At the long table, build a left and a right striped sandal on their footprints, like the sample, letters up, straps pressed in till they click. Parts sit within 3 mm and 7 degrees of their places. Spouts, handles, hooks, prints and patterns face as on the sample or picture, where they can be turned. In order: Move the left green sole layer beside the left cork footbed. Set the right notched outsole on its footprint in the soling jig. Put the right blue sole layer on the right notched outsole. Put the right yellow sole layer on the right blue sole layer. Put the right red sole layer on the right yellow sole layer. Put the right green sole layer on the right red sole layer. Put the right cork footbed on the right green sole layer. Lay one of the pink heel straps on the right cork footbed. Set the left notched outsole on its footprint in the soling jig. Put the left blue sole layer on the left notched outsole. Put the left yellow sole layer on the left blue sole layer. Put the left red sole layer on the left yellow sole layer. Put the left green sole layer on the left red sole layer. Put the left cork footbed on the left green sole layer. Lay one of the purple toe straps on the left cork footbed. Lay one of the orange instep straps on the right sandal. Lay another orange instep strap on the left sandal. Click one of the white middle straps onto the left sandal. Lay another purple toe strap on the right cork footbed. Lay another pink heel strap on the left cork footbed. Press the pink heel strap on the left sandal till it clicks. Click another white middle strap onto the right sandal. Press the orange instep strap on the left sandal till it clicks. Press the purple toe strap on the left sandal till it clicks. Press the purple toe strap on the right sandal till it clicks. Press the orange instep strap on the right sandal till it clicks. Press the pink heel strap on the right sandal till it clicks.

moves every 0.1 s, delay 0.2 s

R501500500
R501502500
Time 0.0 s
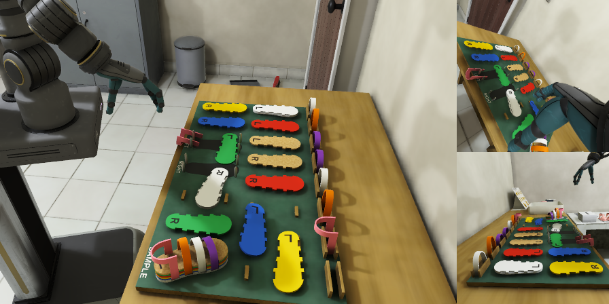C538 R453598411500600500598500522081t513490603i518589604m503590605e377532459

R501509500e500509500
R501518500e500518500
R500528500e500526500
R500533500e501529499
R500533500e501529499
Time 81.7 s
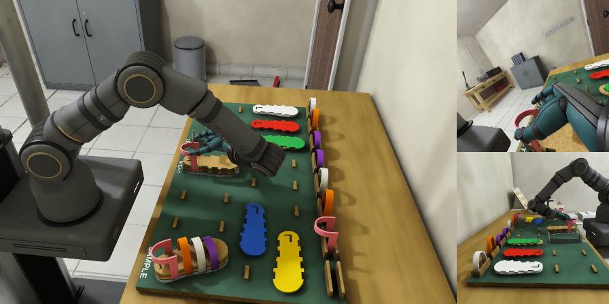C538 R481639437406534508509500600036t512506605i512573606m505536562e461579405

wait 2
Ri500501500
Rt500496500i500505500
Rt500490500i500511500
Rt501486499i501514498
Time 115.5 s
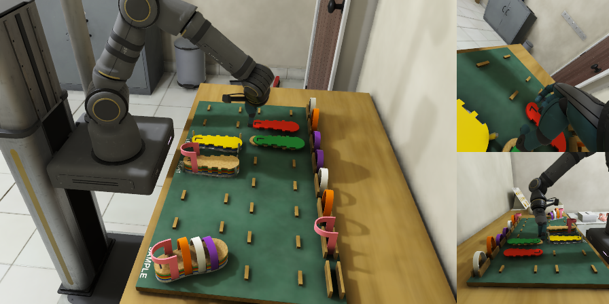C538 R519648480498600501508499600031t513509591i513570592m505537562e454561459

R524509513
R513507507
hold
hold
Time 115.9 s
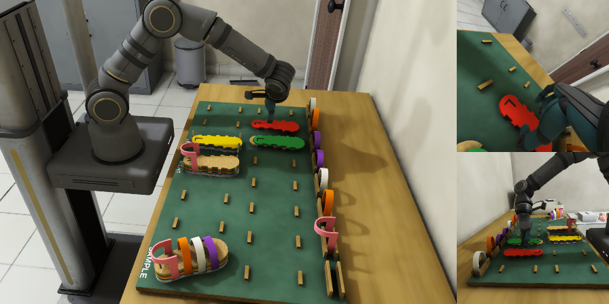C538 R533650488499600500508500600031t513509591i513570592m505537562e465568462

hold
hold
R500504498
R499509498499501500500
R499515498
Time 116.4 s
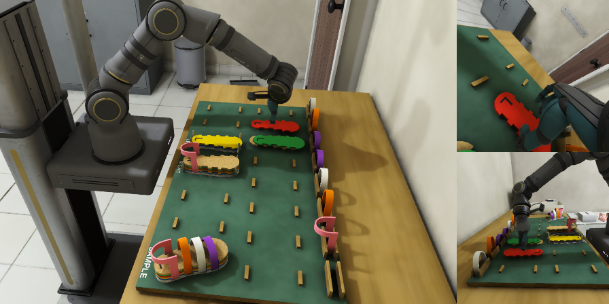C538 R534651489500600500508500600031t513509591i513570592m505537562e465568462

R499518499
R500517499500500500500
R500513499
hold
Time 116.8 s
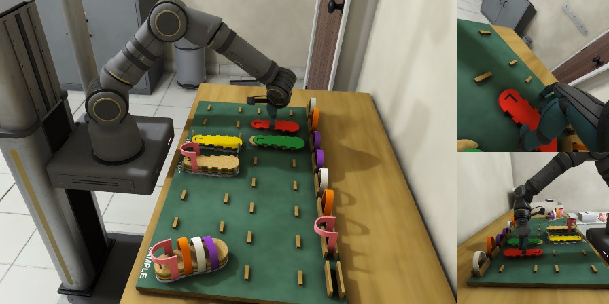C538 R534656488500600500509500600031t513509591i513570592m505537562e467570462

hold
hold
hold
Rt500502499i500498499
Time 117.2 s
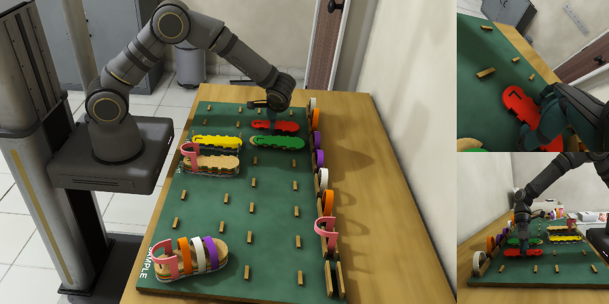C538 R534658488500600500509500600031t513509591i513569592m505537562e468570462

Rt501507499i501492499
Rt501511500i501489500
Rt501512500i501488501
Rt501505500i500499500
Rt500499499i501498498m500500499
Rt500500499i501497498m500500497
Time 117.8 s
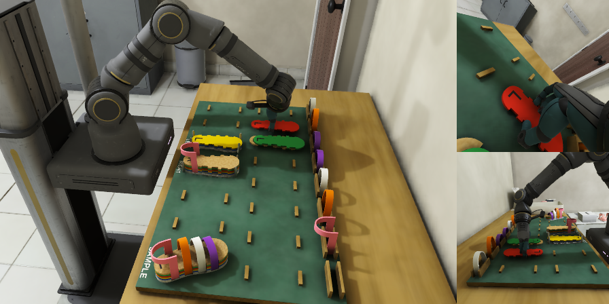C538 R534658488500600500509500600021t513516591i513562592m505537562e468570462

R500498500i501495499
R500494499t500503499m500500497
R499487499t500504499m500500497
R497481498i500496499
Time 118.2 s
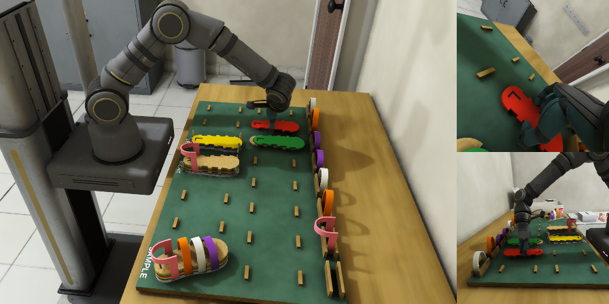C538 R534658488500600500509500600022t513515591i514562591m505537560e468570462

R490477494m500500497
R481475489
R469479482500500501500
R458483476
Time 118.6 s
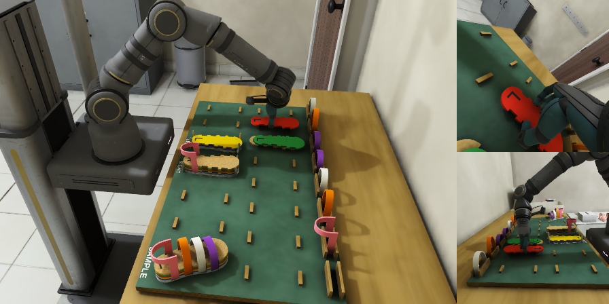C538 R533653488500600500509500600022t514515591i514562592m505537557e465568462

R448490471500500502500
R441494467
R435498464500500502500
R433500463501500502500
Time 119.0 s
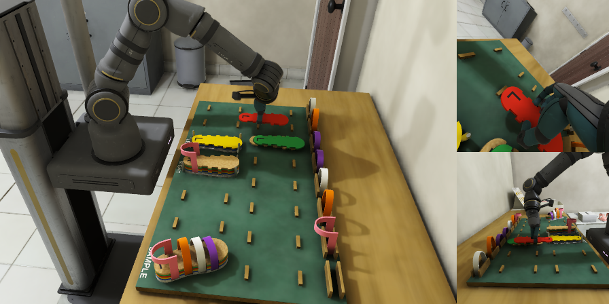C538 R522648481500600500509500600022t514515591i514562592m505537555e455561459

R436502465
R443504469500499503500
R456506476
R470508483
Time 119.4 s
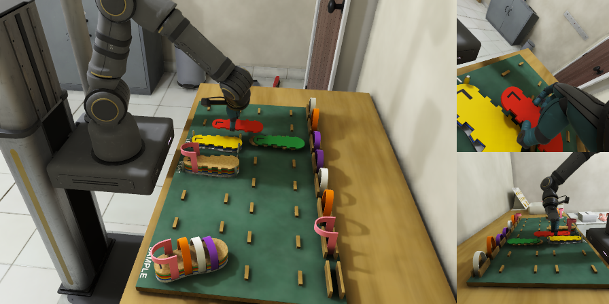C538 R502647470499600500510500600022t514515591i514562592m505537555e441555454

R483506490
hold
hold
hold
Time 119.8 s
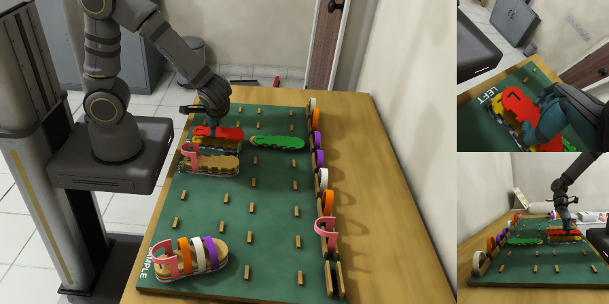C538 R490649464497600500509500600022t514515591i514562592m505537555e434553452

hold
R500503500499501499500
R500507501498501498500
R500512501498501498500
R500516500
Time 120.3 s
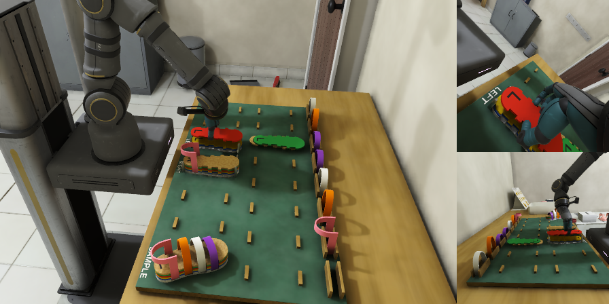C538 R489650464497600499509501600022t514515591i514562592m505537555e433553452

R500515500
R500512499
R500507500
hold
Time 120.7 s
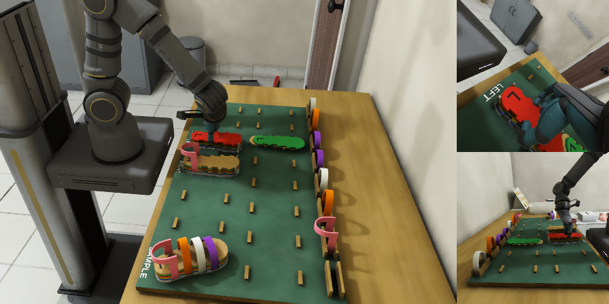C538 R489654464498600498510502599022t514515591i514562592m505537555e435554453

hold
hold
Rt500503499i501496499
Rt500501500i500499500
Rt500499500i500501500
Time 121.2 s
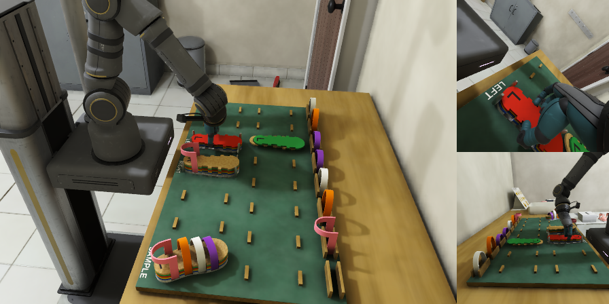C538 R489655464498600498510502599022t513515591i514562592m505537555e436554453

R501501499t500498500
Rt500497500i500502500
Rt499497500i500503500
Rt498495500i499506500m500500501
Rt499497500m500500504
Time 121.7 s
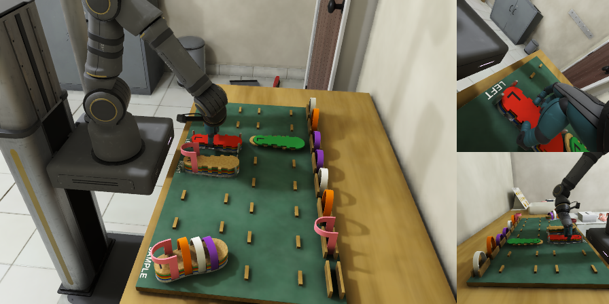C538 R489656464498600498510502599024t513513591i514563592m505537555e437554453

Rt500498500m500500505
Rm500500505
R500499500
R500496500m500500502
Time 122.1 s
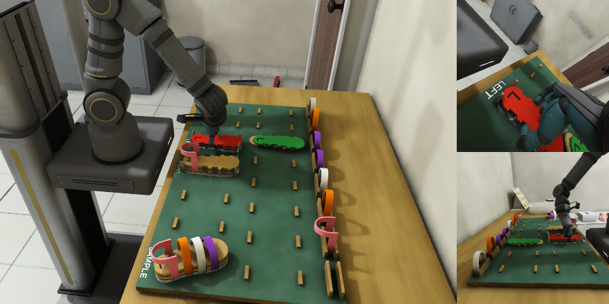C538 R489656464498600498510502599031t512509591i513569592m505537559e437554453

R501492500
R505486500
R512482500
R525483500
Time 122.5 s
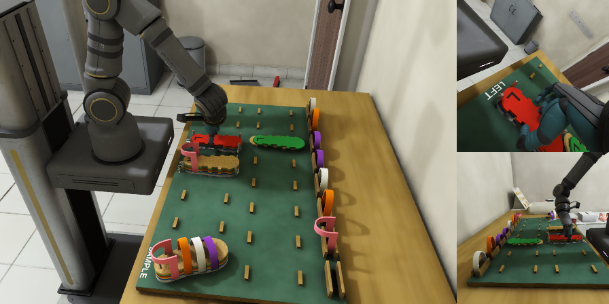C538 R489655464498600498510502599031t512509591i513569592m505537562e435554453

R539486501500500499500
R554491501
R565495502501500499500e550516509
R571498502
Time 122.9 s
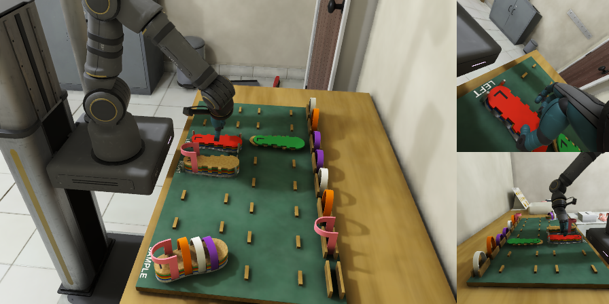C538 R495650464498600498510502599031t512509591i513569592m505537562e437554453

R573500502501499499500
R569501502501499499500
R562502502
R548504501
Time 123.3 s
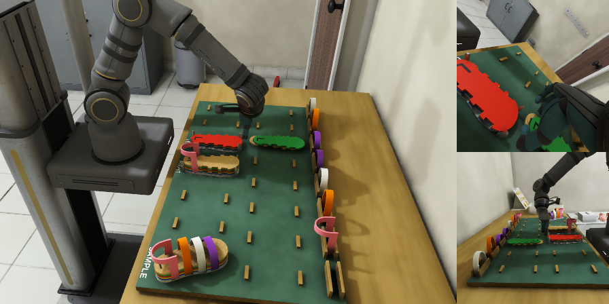C538 R516649465499600499509502600031t512509591i513569592m505537562e453560455

R533504500501500498500
R519504500
R509502500
hold
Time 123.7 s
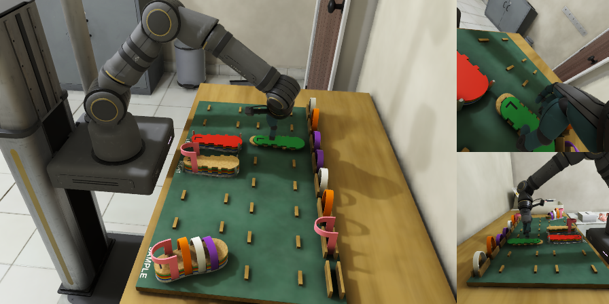C538 R533650465499600500508501600031t512509591i513569592m505537562e466569456

hold
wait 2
R500503499
R499507499
R499513499
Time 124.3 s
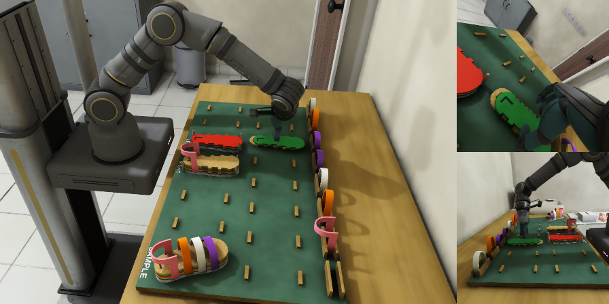C538 R535650466500600500509500600031t512509591i513569592m505537562e467569456

R499517499
R500517499
R500513499
R500508499
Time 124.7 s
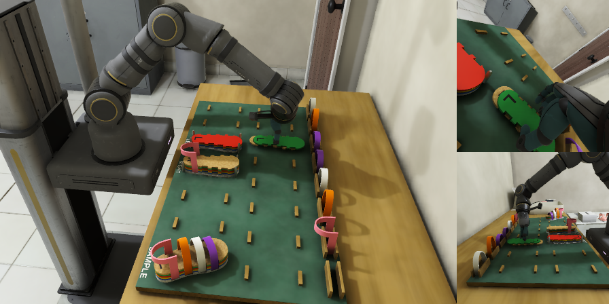C538 R534654465500600500508500600031t512509591i513569592m505537562e469571455

R500504500500500501500
hold
R500500500
hold
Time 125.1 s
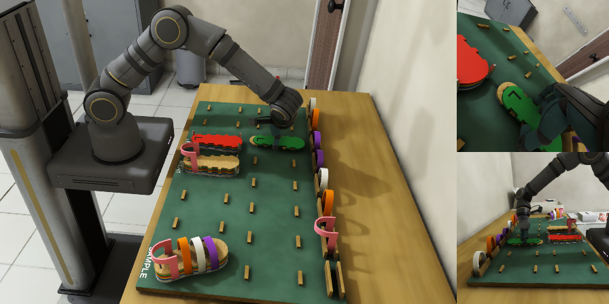C538 R534657465500600500509500600031t512509591i513569592m505537562e469571455

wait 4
R499499500
hold
hold
R500499499
hold
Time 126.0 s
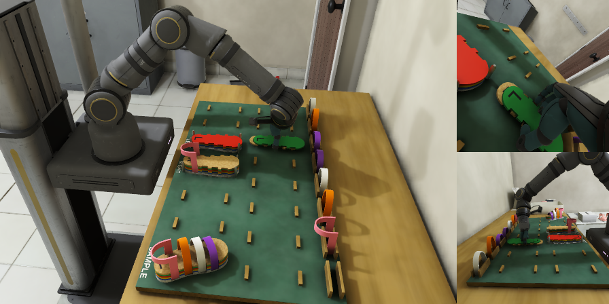C538 R534657465500600500509500600031t512509591i513569592m505537562e469571455

hold
Rt501502500i501497500
Rt501508500i501492500
R500500500t501511500i501488500
Rt501511500i501489500
Rt501506500i500499500
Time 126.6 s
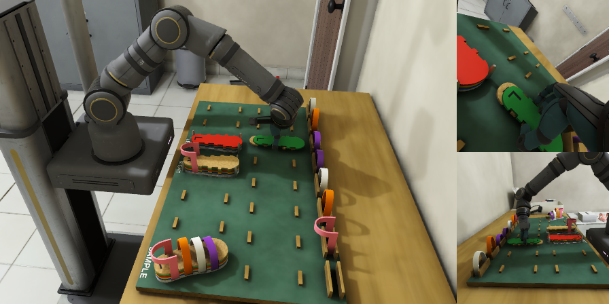C538 R534657465500600500509500600024t513513591i514564592m505537562e469571455

Rt500500499i501497498m500500499
Rt500500498m500500497
R500499500i501495498
R500495499t500503499i500495499m500500497
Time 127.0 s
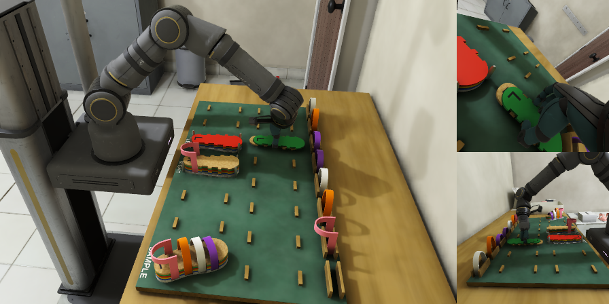C538 R534656465500600500509500600021t514516592i514562592m505537562e469571455

R499488499m500500497
R498482499
R491478499
R483476499m500500498
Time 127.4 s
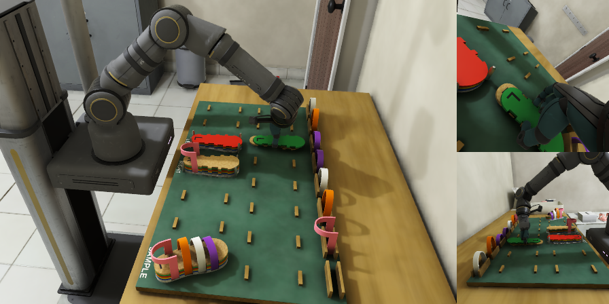C538 R534655465500600500509500600022t514515591i514561592m505537558e469571455

R470478499
R458482498501500501500
R446488497
R438493497501500502500
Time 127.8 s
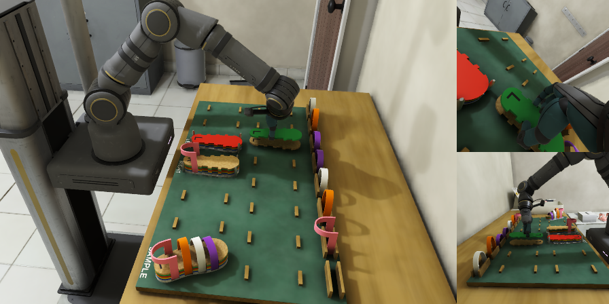C538 R530649465500600500509500600022t514515591i514561592m505537556e463566455

R432497497500500502500
R429500497500500502500
R432504498500500502500
R440507498500500502500
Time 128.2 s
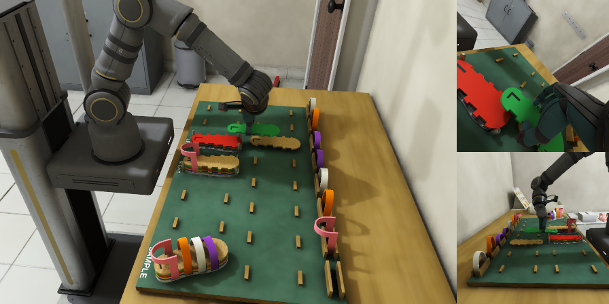C538 R512646464499600501509500600022t514515591i514561592m505537555e449558454

R456510499
R471511498
R485508499
hold
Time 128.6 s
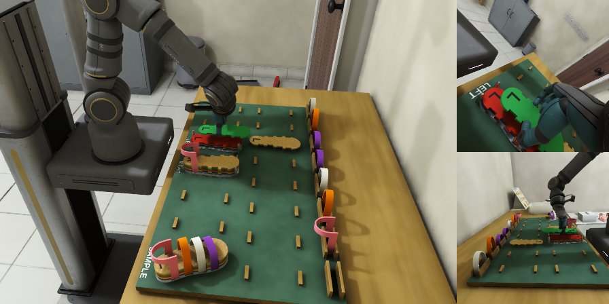C538 R492648464498600500509500600022t514515591i514561592m505537555e434553452

hold
R500501500500500501500
hold
hold
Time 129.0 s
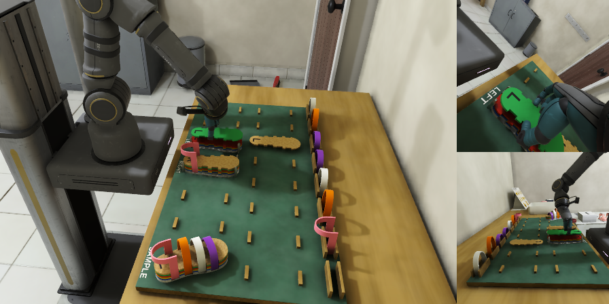C538 R489649464497600500509500600022t514515591i514561592m505537555e433553452

R500502500500500501500
R500505500
R500510500500500501500
R500513500
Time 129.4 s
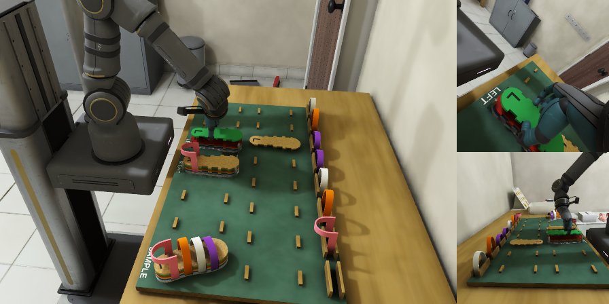C538 R489650464496600500509500600022t514515591i514561592m505537555e433553452

R500513500
R500510500
hold
hold
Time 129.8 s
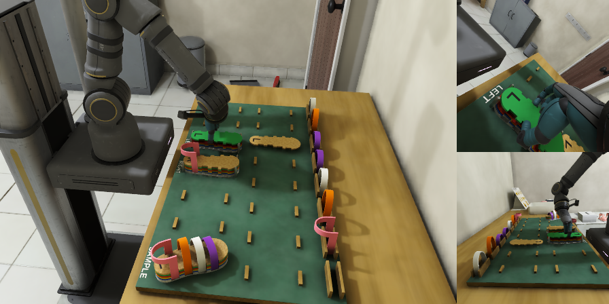C538 R489653464495600500509500600022t514515591i514561592m505537555e436554453

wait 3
Rt500502499i501496499
Rt500501500i500499500
Rt500499500i500501500
Rt500498500i500502500
Rt500497500i500503500
Rt500497500i500503500
Rt499495501i499506500m500500502
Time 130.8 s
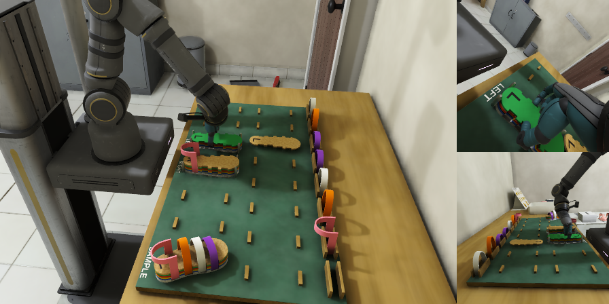C538 R489654464495600500509500600023t514514591i514563592m505537555e437554453

Rt498497500m500500505
Rm500500505
Rt500500499m500500504
Rm500500503
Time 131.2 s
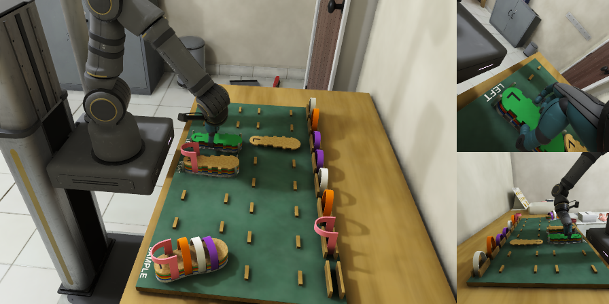C538 R489654464495600500509500600031t512509591i513568592m505537558e437554453

R500497500
R501493500
R506489500
R513486500
R525488500500500499500
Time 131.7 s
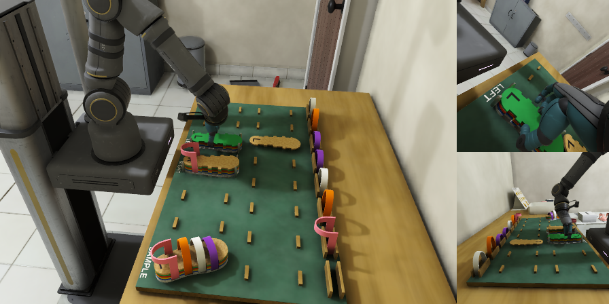C538 R489653464495600500509500600031t513509591i513569592m505537562e436554453

R537491501
R550495502500500498500
R560498503e544515509
R566499503500500498500
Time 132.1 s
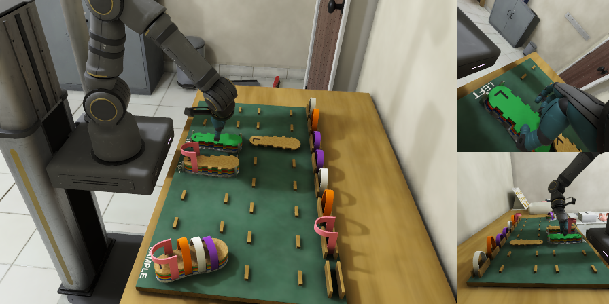C538 R495650464496600500509500600031t513509591i513569592m505537562e439554453

R569500503500500497500
R565501503
R558503503
R544504502500500498500
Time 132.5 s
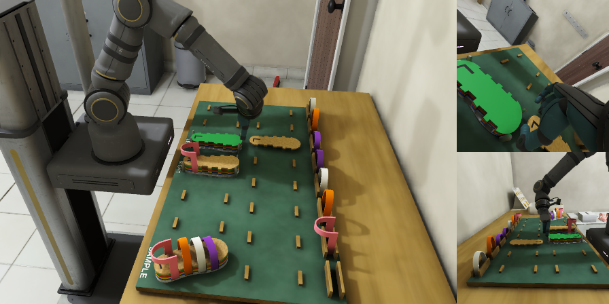C538 R517649465498600500509500600031t513509591i513569592m505537562e457562456

R530505501
R517503500
hold
hold
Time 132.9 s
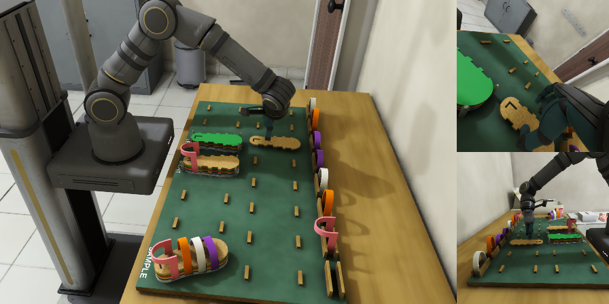C538 R530650466499600500509500600031t513509591i513569592m505537562e464567456

hold
hold
R500504499
R500508499500499499500
R500515499
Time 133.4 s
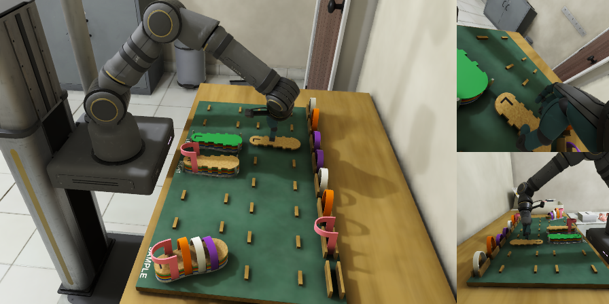C538 R532651466500600500509500600031t513509591i513569592m505537562e465568456

R500518499
R500517499
R500513499
R500508499
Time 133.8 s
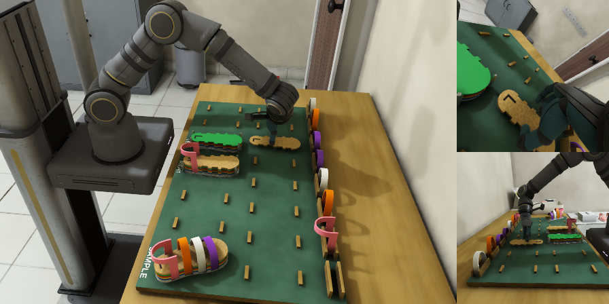C538 R532654466500600500508500600031t513509591i513569592m505537562e467569456

hold
hold
hold
hold
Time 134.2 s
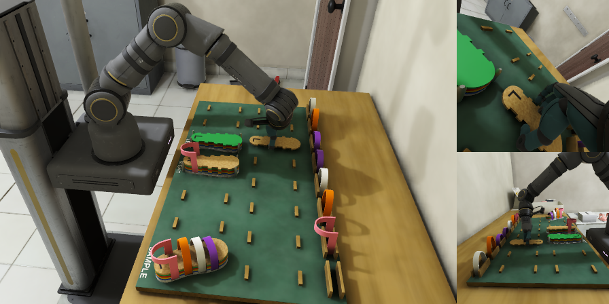C538 R532658466500600500508500600031t513509591i513569592m505537562e468570456

Rt501506500i501495500
Rt501511500i501490500
Rt501512500i501489500
Rt501509500i500494500
Rt500498499i501498498
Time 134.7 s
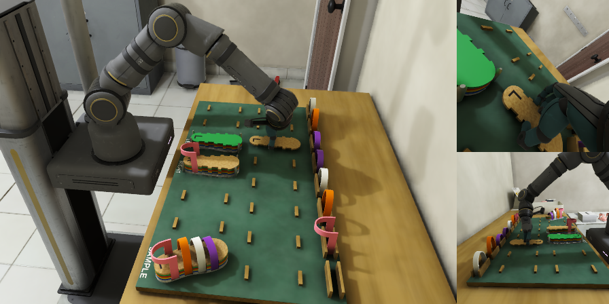C538 R532658466500600500508500600022t513516591i513563592m505537562e468570456

Rt500499499i501497498m500500497
R500500500
R500497500t500503499i500496499
R500492499t500504499m500500497
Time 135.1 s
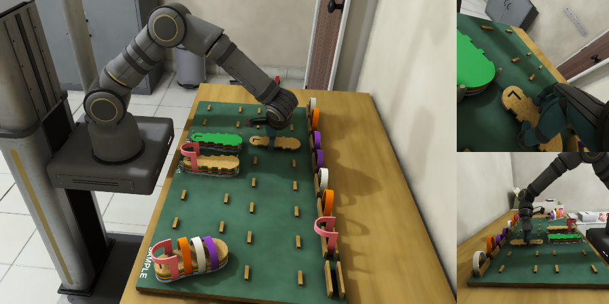C538 R532658466500600500508500600022t513514591i514562591m505537561e468570456

R500486499t500504499
R497479499m500500497
R491474499i501496499
R480472499m500500498
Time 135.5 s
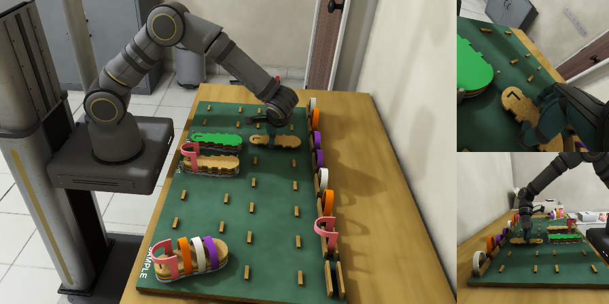C538 R532655466500600500508500600022t513515591i514562591m505537557e467569456

R468475498500500501500
R456480497500501502500
R445487496
R437493496501500502500
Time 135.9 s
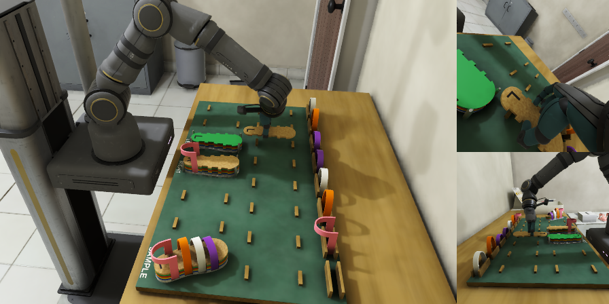C538 R525648466500600500508500600021t513515591i514562592m505537555e461564455

R431497496501500502500
R431502497500500503500
R436506497
R449510497
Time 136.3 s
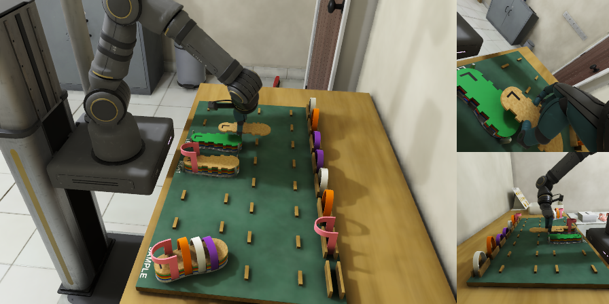C538 R506645465499600501509500600021t513515591i514562592m505537555e446557454

R466513498
R481512498
R491508499
hold
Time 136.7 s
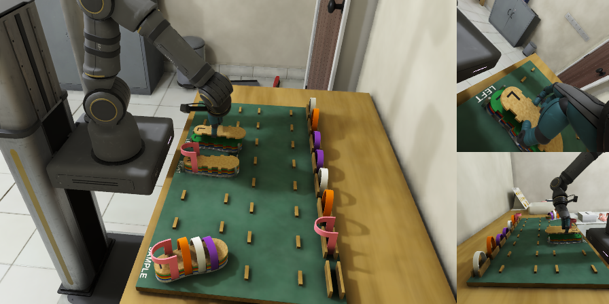C538 R491648464497600500509500600021t513515591i514562592m505537555e433553452

hold
hold
hold
R501504500501500500500
R501508500
